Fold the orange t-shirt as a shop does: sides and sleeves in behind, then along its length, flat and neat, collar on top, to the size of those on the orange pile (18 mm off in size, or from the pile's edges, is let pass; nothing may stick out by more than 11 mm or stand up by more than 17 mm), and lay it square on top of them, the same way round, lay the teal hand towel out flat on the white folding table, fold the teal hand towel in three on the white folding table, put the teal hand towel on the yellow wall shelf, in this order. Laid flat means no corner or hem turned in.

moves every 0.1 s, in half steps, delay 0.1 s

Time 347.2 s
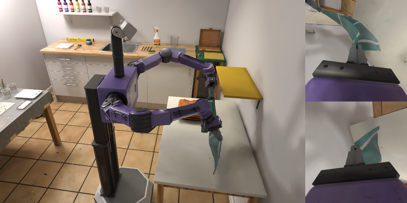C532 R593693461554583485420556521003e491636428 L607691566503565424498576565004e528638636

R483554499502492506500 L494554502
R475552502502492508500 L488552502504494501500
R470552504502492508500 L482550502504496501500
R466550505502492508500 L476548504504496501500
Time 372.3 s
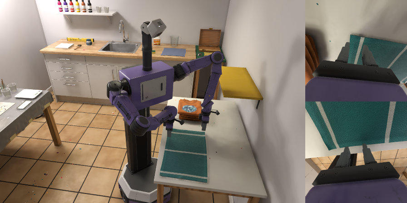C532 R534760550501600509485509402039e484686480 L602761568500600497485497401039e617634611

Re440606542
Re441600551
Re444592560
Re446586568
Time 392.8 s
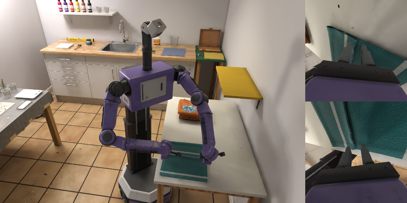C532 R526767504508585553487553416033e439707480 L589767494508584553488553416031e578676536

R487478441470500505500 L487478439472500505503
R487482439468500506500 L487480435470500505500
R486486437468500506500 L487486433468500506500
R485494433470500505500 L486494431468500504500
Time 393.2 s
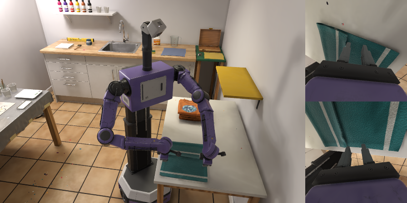C532 R524764495506592538486539409033e437702476 L587764485506592539486540409034e579671535

R485500429470500504504e494482487 L485502427468500504500
R485508427470500504500 L482510426470500504500
R485512427470500505504 L484514423470500504503
R487514433472500505500 L484514430472500505500
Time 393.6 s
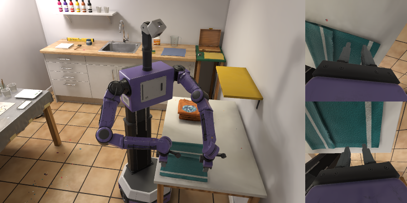C532 R521764483504597522485523404038e436698474 L585764473503597523486523404034e578671534

R489512440476500504500 L486512437474500504500
R492510454480500502500 L489510453480500502500
R494506468486500502500 L493508466485500501500
R496502482 L496504482492500501500
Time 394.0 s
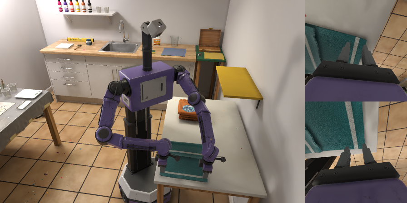C532 R519766474501600510485510402038e436696473 L583766463501600510485510402037e573676533

L499502490
hold
hold
hold
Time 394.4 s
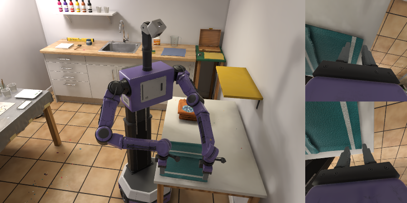C532 R519767472501600507485507401038e436696472 L582767461501600507485507401037e571677533

hold
R500506500 L500504500
R500518500e499520503 L500516500e504516501
R500532500e499534503 L501530502e505530503
R500538500e498542501 L500538500e507536502
R500528500e500532500 L502530499e504530501
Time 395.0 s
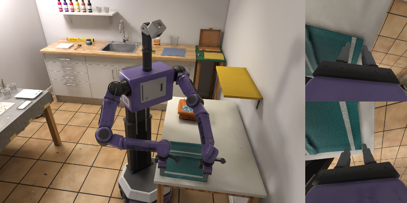C532 R519769472501600507485507401038e436698473 L582769462501600507485507401037e571680534

hold
hold
hold
hold
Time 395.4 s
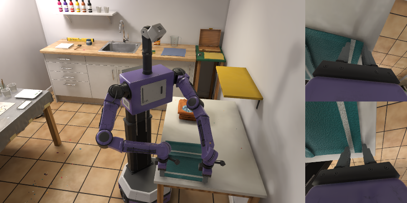C532 R519773472501600507485507401038e436702473 L583773461501600507485507401037e572684534

hold
hold
R501506496496500499500 L501504496496502501500
R500508494 L500506494492502502500
R500508494 L502506493
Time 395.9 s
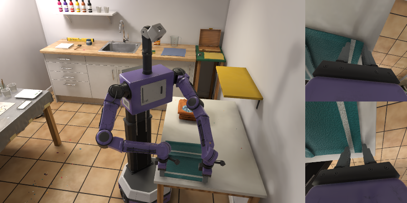C532 R519773472501600507485507401038e436702473 L583773461501600507485507401037e572684534

hold
R500502500498500501500
hold
R500500500 L498500501
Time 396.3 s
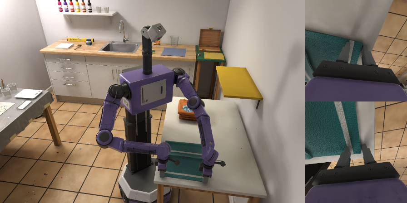C532 R519774471501600505485505401038e436702473 L583774460500600504484504401037e573683534

hold
hold
hold
R501502502 L501502502
R499504504 L501504504
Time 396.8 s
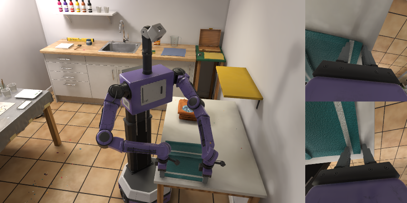C532 R519774471501600505485505401038e436702473 L583774461500600504484504401037e573683534

R500506506 L503506503
R500508506 L503508503
R499508504 L503510501
R501508502 L501510502
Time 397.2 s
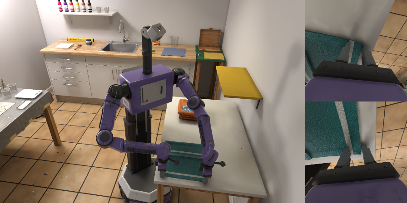C532 R519775472501600505485505401038e436703473 L583774461500600504484504401037e573684534

R500510500
hold
R501508502500500500495 L501508502500500500494
R499506504 L499508504
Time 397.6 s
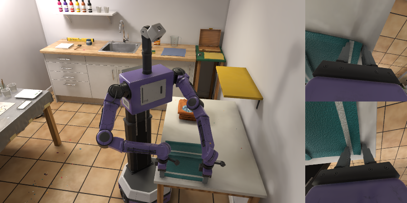C532 R519775472501600505485505401037e436703473 L583775461500600504485504401036e572685534

R499506504500500500493 L500508506500500500494
R500506506 L501508508
R500508506500500500495 L501508508500500500495
R501506508 L501508510
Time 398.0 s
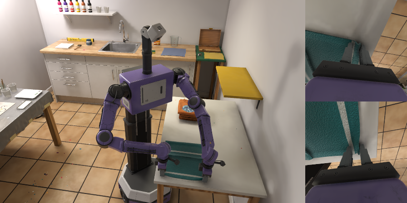C532 R519775473502600505485505401022e436703473 L583775462501600504485504401021e574683534

R501508508499500503494 L501508508500500500495
R501508510 L501508510
R501508508501500502495 L502508508500500500495
R501506508500500500500 L501508510
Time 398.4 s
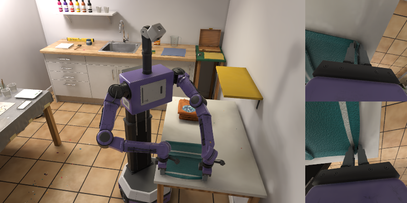C532 R519775475501600505485505401011e437703473 L583775463501600504485504401011e576681535

R501506508500500500497 L501508510500500500497
R501506508 L502508512
R501508508
L502508508
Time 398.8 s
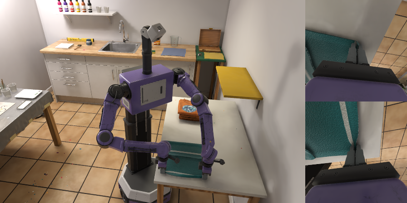C532 R520775476501600505485505401007e437703473 L583775464501600503485503401008e579678535

R499506504
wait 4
R499508503
hold
hold
hold
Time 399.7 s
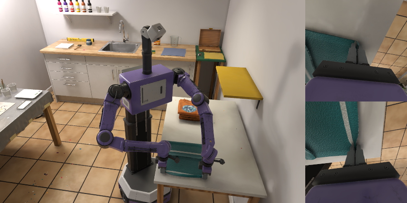C532 R520775476502600504485505401007e437703473 L583775465501600503485503401008e579678535

R498506501
hold
hold
R500508500
hold
L501506502
hold
R498506501 L501508502
hold
hold
hold
hold
R500508500
hold
hold
hold
hold
R498506501
hold
hold
hold
R498508501
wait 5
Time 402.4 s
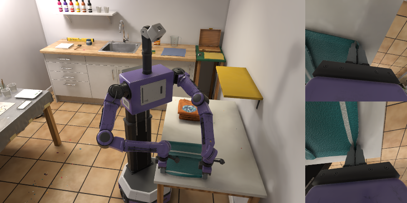C532 R520775476501600505485505401007e437703473 L583775465501600503485503401008e579678535

hold
hold
hold
hold
R500506500
hold
hold
R498508501
hold
hold
hold
R498506501
hold
hold
R500508500
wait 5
R499504503498500501500 L501506504498500501500
R499502503496500501500 L501502504
R500498506492500502500 L502498508494500502500
R501492510489500504495 L504494511490500503500
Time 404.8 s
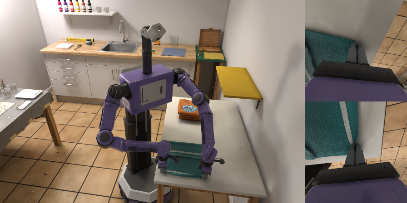C532 R520775476501600504485504401007e437703473 L583775465501600502485503401008e580677536

R503484516485500505500 L506486517486500502500
R504478520482500504500 L505478522484500503500
R503474522480500504500 L506472525482500504500
R504472526480500504500 L505470528482500504500
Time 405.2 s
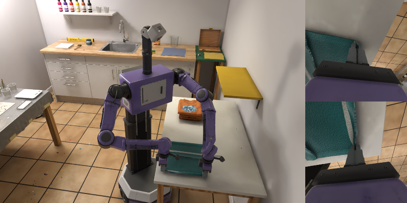C532 R520773478499600497485497401004e438702472 L584773467500600496485496401007e587670538

R505470528482500504500 L505470530482500504500
R505470530484500503500 L504470532484500503500
R505470530486500502500 L507470534486500502500
R506470532486500502500 L507470534488500502500
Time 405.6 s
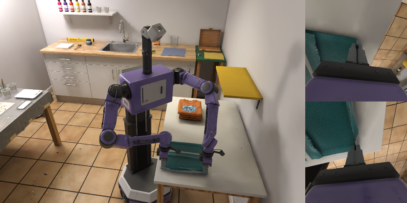C532 R521768483497599487485486402004e441700471 L585768472498599486485486402007e594659543

R506470532488500502500 L506470532488500502500
R506472532488500502500 L506470532490500503500
R506470532490500501500 L507470534490500503500
R507472534490500501500 L507472534490500503500
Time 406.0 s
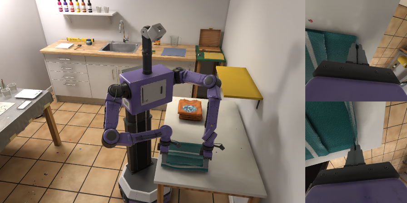C532 R522763488497598480485479403004e445698470 L586763477497598479485479403007e598651548

R507470534490500501500 L505472534490500501500
R507472534490500501500 L507472534492500501500
R507472534490500503500 L505472534492500501500
R507474535490500503500 L505474536492500502500
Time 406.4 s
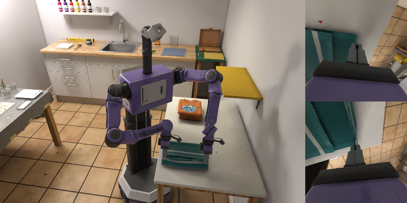C532 R523758493496596474486474405004e451696469 L587758482496596474486473405007e600644553

R507474535492500502500 L508476537492500502500
R506476538492500501500e539492504 L508476537492500502500
R505476536492500501500e537492505 L508476537492500501500e508466531
R505476534492500501500 L505476536e505466530
